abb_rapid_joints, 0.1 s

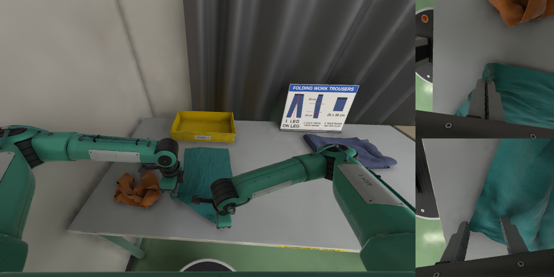R joints 72 26 -103 129 -116 85 12, 338 -50 23, 0 -1 -100, 100 6 0, 45. L joints 86 40 -102 124 88 -81 -9, 410 131 95, -14 1 -99, 99 -6 -14, 2. Torso joints 634. Base. Head 0 42. Camera 139 0 632, 74 0 -67, 0 -100 0
T_ROB_R: MoveAbsJ [71.7,26.0,-102.8,128.9,-116.1,85.1,12.4], vmax, fine, tool0;
T_ROB_R: g_MoveTo 45.0;
T_ROB_L: MoveAbsJ [86.5,39.7,-101.9,124.4,87.5,-81.0,-8.9], vmax, fine, tool0;
T_ROB_L: g_MoveTo 2.2;
Set_torso [634.4];
Set_base [0.0,0.0,0.0];
Set_head [-0.1,42.0];

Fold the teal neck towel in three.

T_ROB_R: MoveAbsJ [71.4,26.0,-103.0,128.7,-116.5,84.9,12.3], vmax, fine, tool0;
T_ROB_L: g_MoveTo 0.0;
Set_base [0.0,0.1,0.0];
